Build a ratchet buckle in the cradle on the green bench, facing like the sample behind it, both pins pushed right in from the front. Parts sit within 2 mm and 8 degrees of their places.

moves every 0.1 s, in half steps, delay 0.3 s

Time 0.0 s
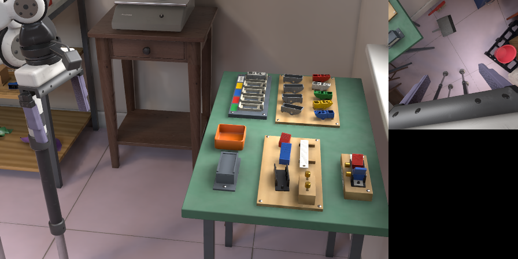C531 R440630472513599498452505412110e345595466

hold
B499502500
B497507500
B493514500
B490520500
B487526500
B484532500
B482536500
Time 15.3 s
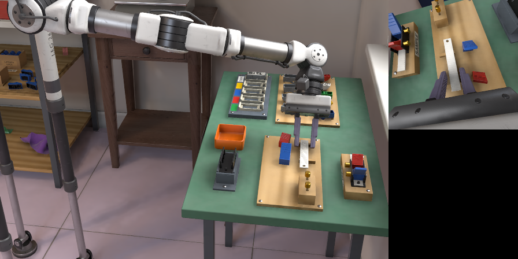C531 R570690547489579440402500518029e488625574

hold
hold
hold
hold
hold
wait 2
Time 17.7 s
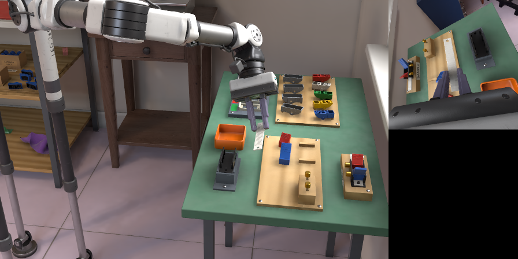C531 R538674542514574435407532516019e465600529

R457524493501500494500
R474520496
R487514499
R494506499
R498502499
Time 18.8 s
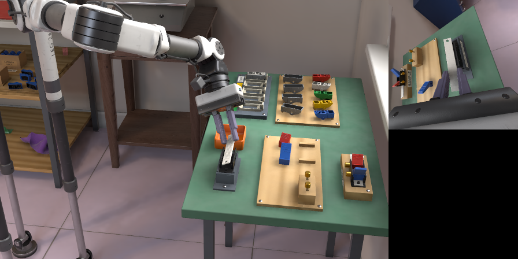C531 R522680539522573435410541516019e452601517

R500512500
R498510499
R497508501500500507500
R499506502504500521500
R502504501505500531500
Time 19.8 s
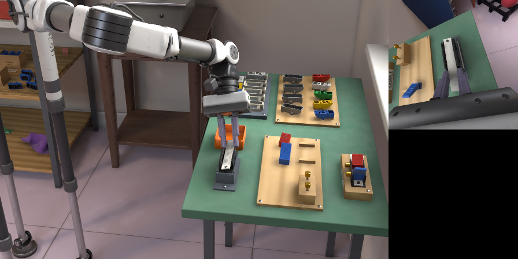C531 R522684538506577437404522517019e456603520

R498508499
hold
hold
hold
R500500500502500501510
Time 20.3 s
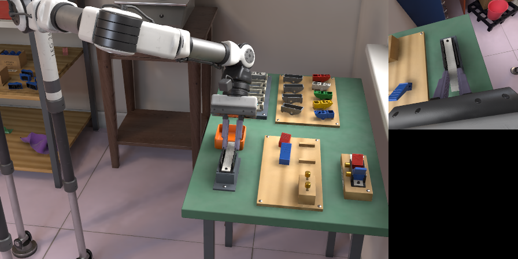C531 R522686539490579440402501517019e461605524

hold
R500500500500500500500
hold
hold
hold
hold
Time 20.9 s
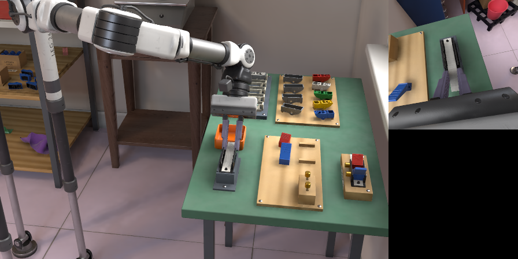C531 R522686538490580440402500517021e460605524

hold
R500494500
R503486499
R505476499
R510468499500500500508
R524466498500502500500
R539468498500504500500
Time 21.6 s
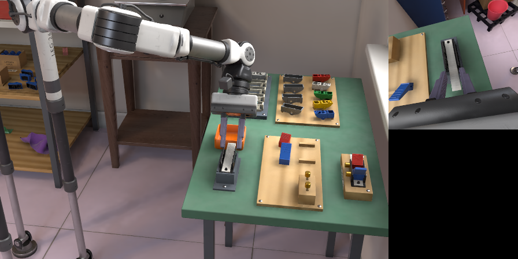C531 R522684538490579440401501517029e460604524

R554474495500506500500
R564480494503504499500
R570488493503504499500
R572494492500506500500
R571500494500506500500
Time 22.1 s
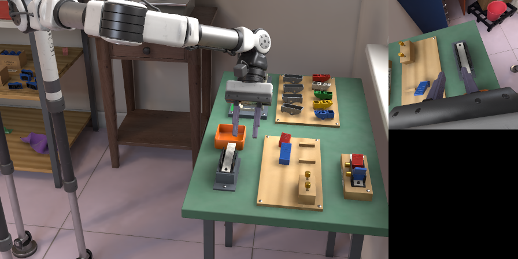C531 R530676538488580441402501520037e464601528

R566508495501504498500
R554516495
R541520494498502499500
R525518497
R514512499
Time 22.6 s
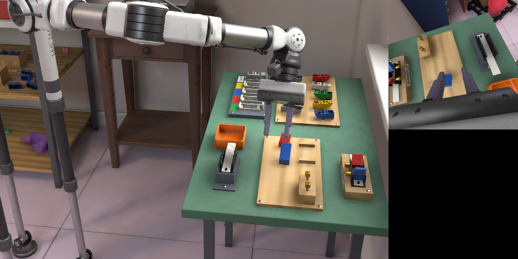C531 R551675536485581443403500525037e475606540

R504508500
hold
R500500500
hold
hold
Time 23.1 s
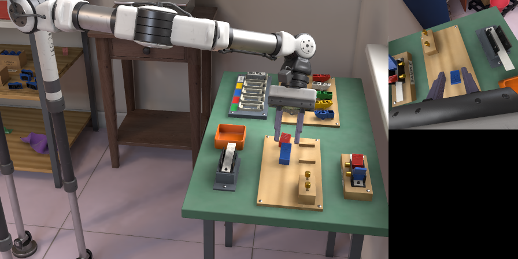C531 R556679535485581443403500526037e479611547

hold
R500510500
R499520502501500498500
R501530503
R500532500
R500528500
R500518500
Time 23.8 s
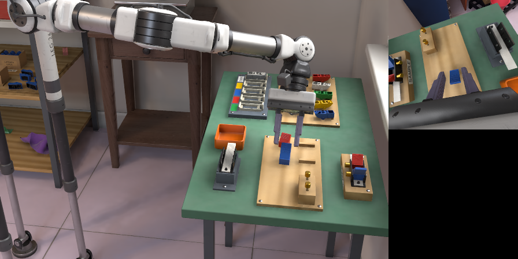C531 R556682536486581443403501526037e479612547

hold
R500502500
R500500500500500500463
hold
hold
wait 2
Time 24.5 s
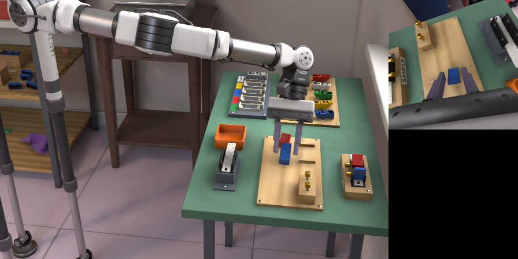C531 R556687536486581443403501526037e479615548

hold
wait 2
R500494500
R500486500
R500472500500498500500
R498464499500494500500
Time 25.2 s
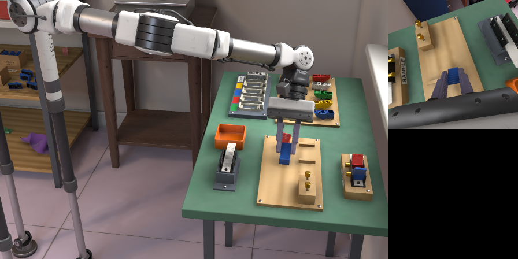C531 R556687536486581443403501526024e479615548

R497464498500488500500
R494470494500482500500
R493480491502474501500
R492488490502466501500
R491494492500462500500
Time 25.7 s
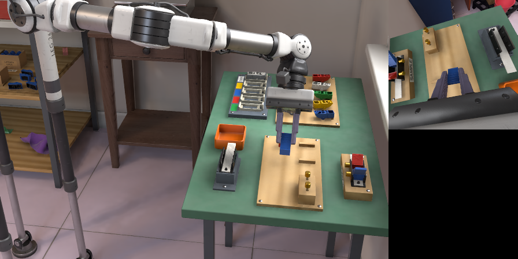C531 R555679535490581442402502519024e478610545

R492494490500462500500
R489494491502462501500
R489494491502462501500
R491496492500462500500
R491496492500462500500
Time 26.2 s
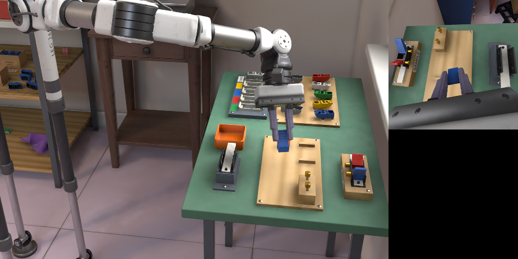C531 R553676533509581442401501487024e469603534

R490494494502462501500
R490494494502462501500
R490494494500462500500
R490496494500462500500
R490496494500464500500
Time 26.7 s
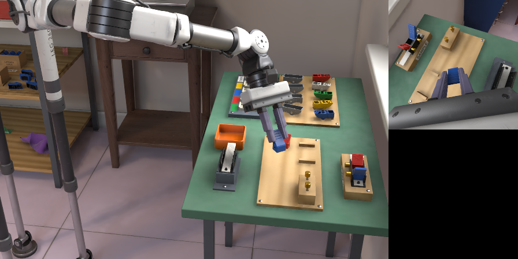C531 R550674531528581449412501452024e458597523

R490496494501462498500
R489494496503462499500
R487494495502462501500
R487496495500462500500e456486481
R487498495500462500500
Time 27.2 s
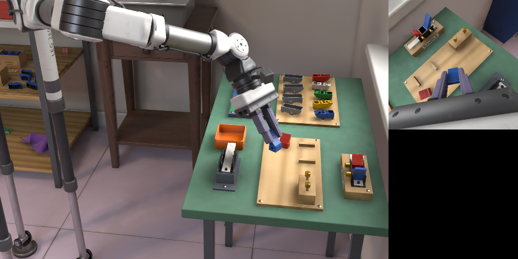C531 R547673529545581462435501424024e446594515

R487496495500462500500
R486494496500462500500
R486496496500462500500
R486496496503462499500
R485498498503462499500
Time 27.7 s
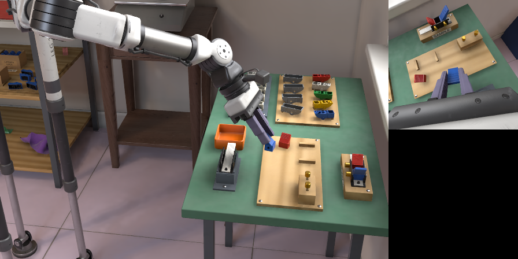C531 R543672528555581479465500406024e434591510

R485496498500462500500
R483496497500462500500
R484496495500460500500
R484498495500460500500
R482500499500460500500
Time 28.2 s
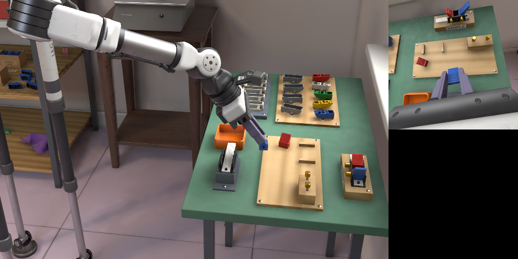C531 R539671528559581500500500400024e424590507

R482498499500460500500
R480498498500460500500
R481498496500462500500
R481500496500462500500
R481500496500460500500
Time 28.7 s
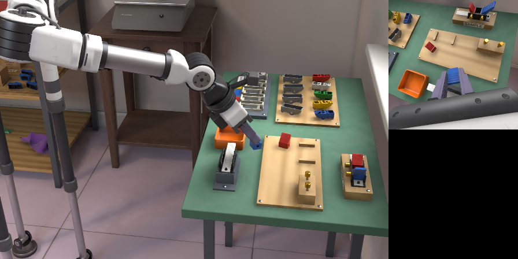C531 R534670526555581521536500407024e416599503

R480500495501460498500
R479500497501460498500
R480500495500462500500
R481502496500462500500
R480502495500462500500
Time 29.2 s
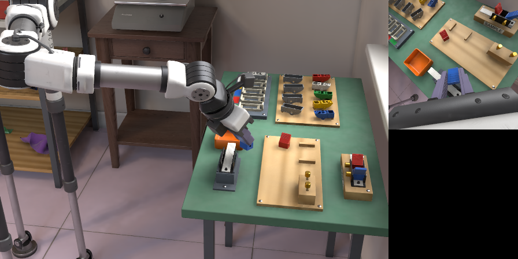C531 R529670525545580539566500425024e413611501

R478504494500462500500
R480504495500462500500
R481508493500462500500
R481510493500462500500
R484512495500468500500
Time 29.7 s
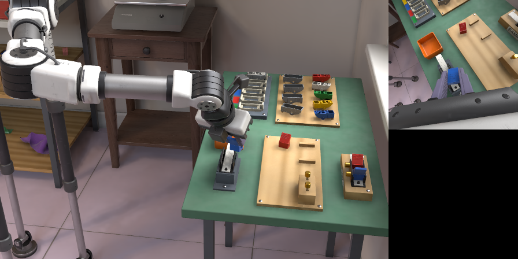C531 R523670523528580553588499453024e416617502

R488512497500474500500
R492512498500484500500
R497508498500492500500
R498504499
hold
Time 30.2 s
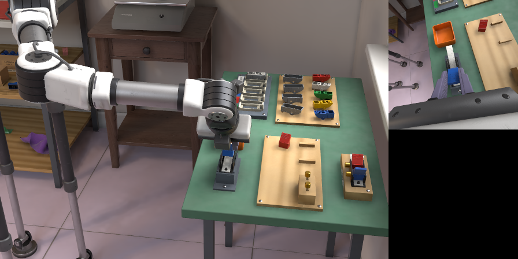C531 R519673522512580559598499481024e423620503

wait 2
R501502498499502502500
R501504494
R500510496499502502500
R500514500
R500510500
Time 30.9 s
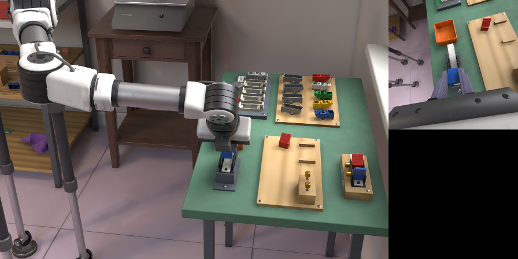C531 R519674522511580559598499483024e424621504

R500504500
hold
hold
R500514500
R500524500
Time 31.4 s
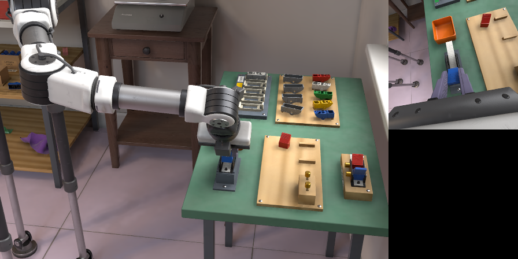C531 R519676521511581558598500482024e424622504

R500518500
R500506500
hold
hold
R500502500500500500510
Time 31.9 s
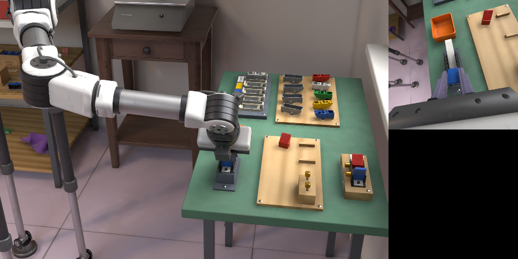C531 R519679521511580558598500482024e424623504

hold
hold
hold
R500500500
hold
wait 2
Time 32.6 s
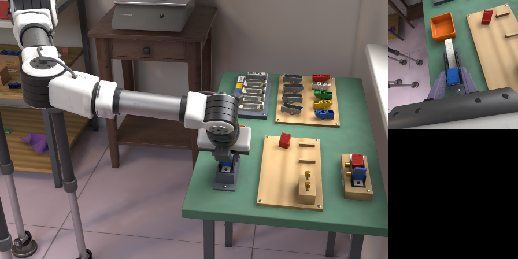C531 R519680521511580558598500482034e424624504

R500494500
R500486500
R500474500
R502466501
R511462509500502500500
R522466518500506500503
R538476530498510499500
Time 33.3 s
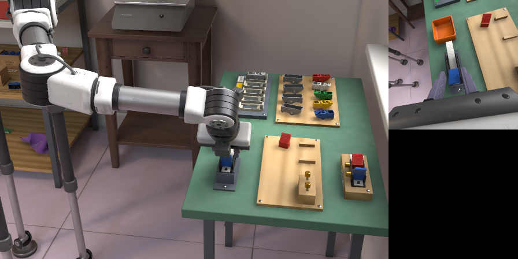C531 R519676521511581558598500482034e424622504

R551486540498514499500
R559498549500516500500
R563506554499518502500
R565512555499518502500e545492518
R565512555498518499500
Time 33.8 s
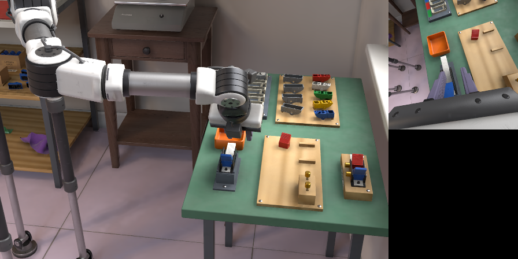C531 R528669529516581557596499474036e428618505

R564514552499518497500
R563520551498518499500
R561524550498516499500
R557526548500514500500
R548530540500510500500
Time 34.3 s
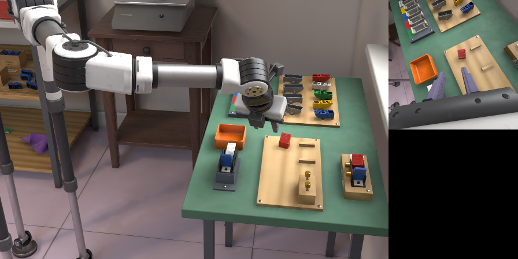C531 R546672543525581553591500458037e440618510

R535530530
R521524520498502499500
R511514509
R503506502
R500502500
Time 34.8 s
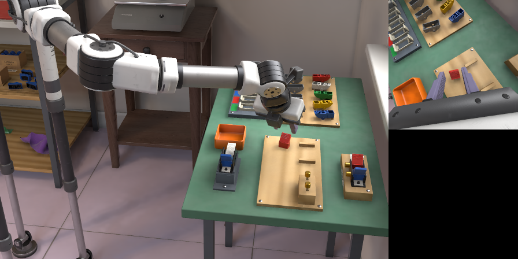C531 R559680554529581550587500450037e451621517

hold
hold
R499506502503500499500
R498512503
R498518503503498499500
R498522503
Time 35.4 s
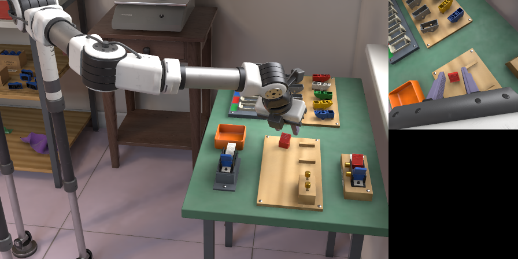C531 R560681555530581550586499450037e453622518

R499520502
R500512500
R500506500
hold
hold
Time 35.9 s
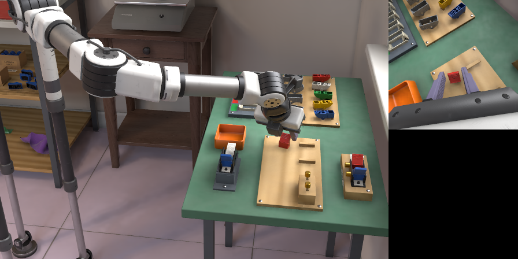C531 R559685556530580552587500450037e452625518

R500498500500500500463
hold
hold
hold
hold
hold
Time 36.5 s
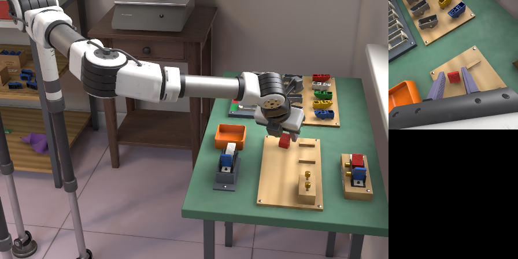C531 R559686556530580552587500450031e452625518

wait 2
R500494500
R500486500
R497474498
R491464495500498500500
R478456487502492501500
R463456480502488501500
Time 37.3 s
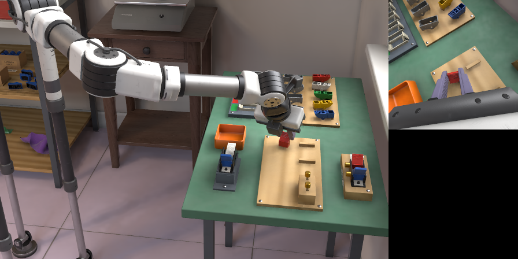C531 R559685556530580552587500450023e452625518

R444462469500484500500
R429468462500480500500
R421474457502478501500
R417480455502476501500
R418488454502478501500
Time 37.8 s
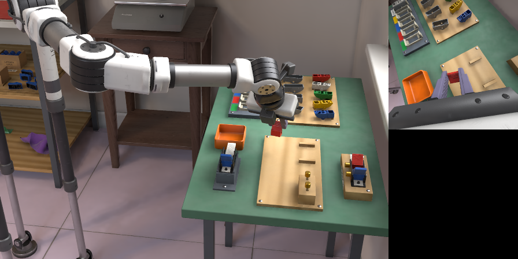C531 R551674551525580554591500458023e446620513

R422494456502480501500
R433504464500484500500
R449514472499490502500
R468516483
R485512491500498500500
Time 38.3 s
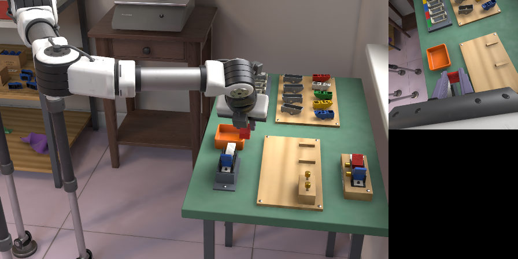C531 R529670539514580558597500476023e430619506

R493508496
hold
hold
hold
R500504500500498500500
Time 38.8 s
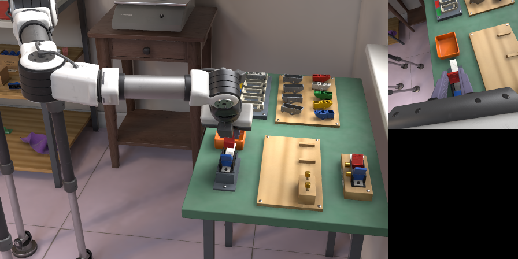C531 R521673535511580558598500481023e424620504

R501510498
R501514498
R500516500
hold
hold
hold
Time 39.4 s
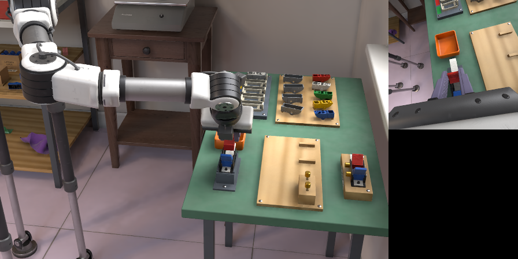C531 R521675535511580558598500482023e424621504

R501514498499500502500
R499526497
R500520500
hold
hold
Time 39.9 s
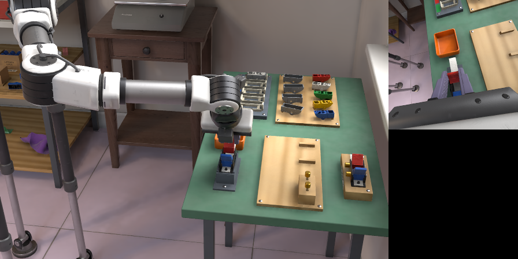C531 R521676535511581558598500482023e425622504

R500500500500498500510
hold
hold
hold
hold
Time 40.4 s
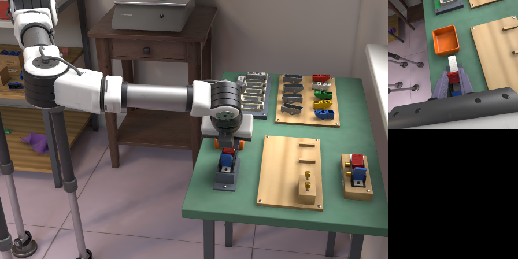C531 R521679534510581558598501483023e425624505

hold
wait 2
R500494500
R500488500
R501476498500502500500e499480497
R504468498500504500500
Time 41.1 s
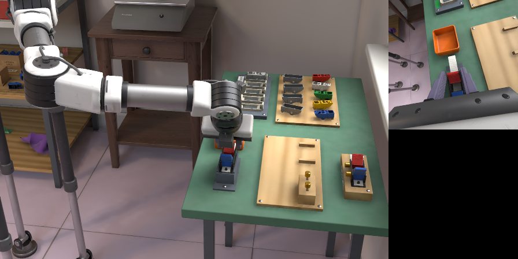C531 R521679534510581558598501483033e425624505

R513466494500508500500
R522470487501514498490
R533478480501522498500
R540488475503528499500
R546494474503530499500
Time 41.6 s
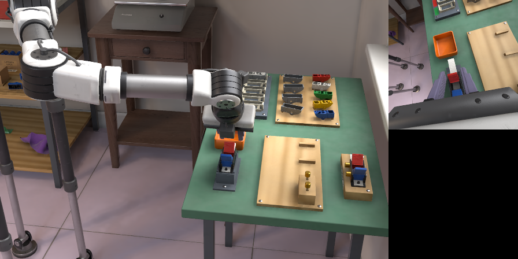C531 R523672534513581558598500478033e425619504

R549498473501530498500
R548498470501532498500
R548498470502532497500
R548500470502532497500
R548502470501532498500
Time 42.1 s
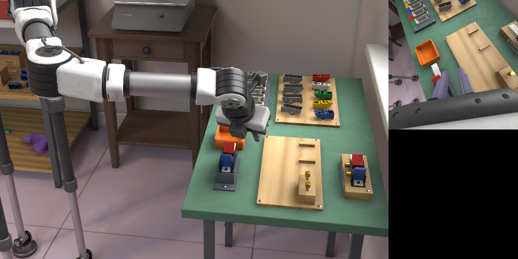C531 R533669528526580555590500456023e428618505

R548502470501532498500
R546504469501532498500
R546506469501532498500
R546506469500532496500
R547512468500530496500
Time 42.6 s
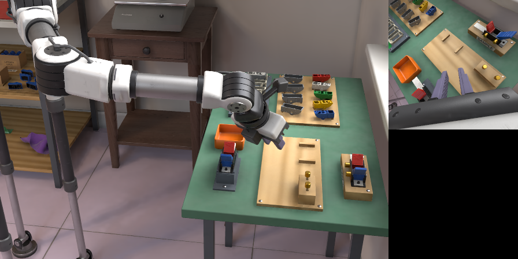C531 R548669518545578545571500430023e432618506

R547518468499526497500
R542522472498518499500
R537524478500512500500
R524520484500508500500
R512514491
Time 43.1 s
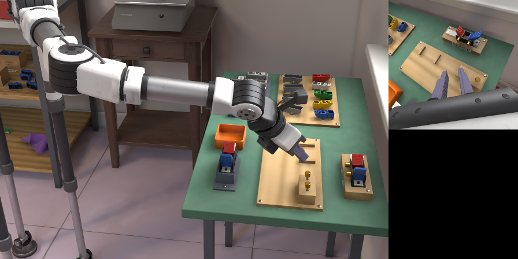C531 R559672511556576533551500414023e438619509

hold
hold
R500500500
hold
R500502500
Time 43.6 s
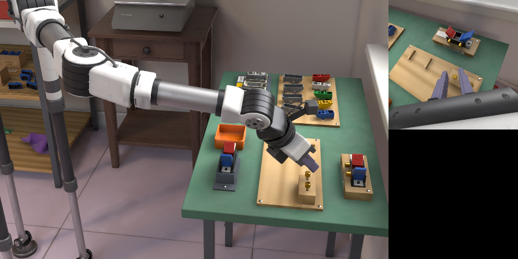C531 R565676507558576530546499411023e443622512

R502506501501500498500
R503512502
R502520501501500498500
R502524501501498498500
R502518501
R501510503
R500504500
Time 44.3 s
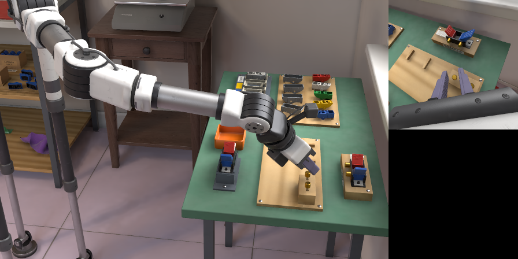C531 R565679507559575530546499411023e444624512

hold
hold
R500500500500500500476
hold
hold
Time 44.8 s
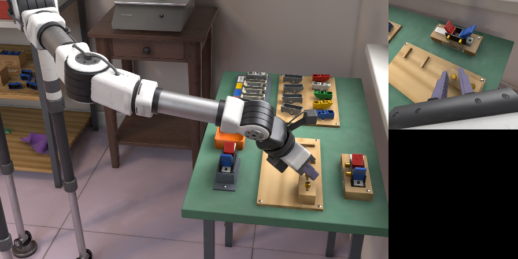C531 R565681507559575531547499412023e444626513

hold
hold
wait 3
R500494500
R500484500
R500470500
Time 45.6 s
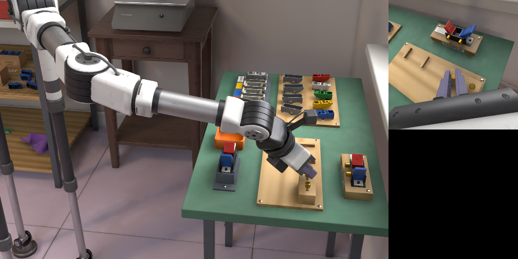C531 R565681507559575531547499412010e444626513

R500460500
R497454501498498499500
R495452501495496497500
R488462504491492495500
R481474508486488492500
